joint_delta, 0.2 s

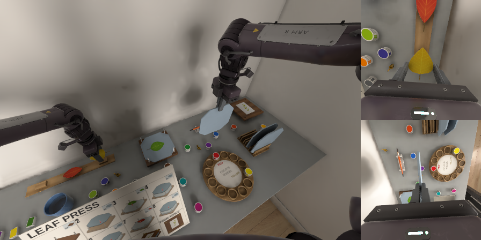R joints 122 28 -125 81 -76 31 27, 566 -199 312, 0 1 -100, -93 -36 0, 4. L joints 94 55 -124 82 -60 6 -129, 504 385 81, 0 0 -100, 92 39 0, 65. Torso joints 801. Base. Camera 137 -3 711, 67 -4 -74, -6 -100 0

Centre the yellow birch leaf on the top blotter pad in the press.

R500500500499500500500496 L557524514535436508501499 B500500500
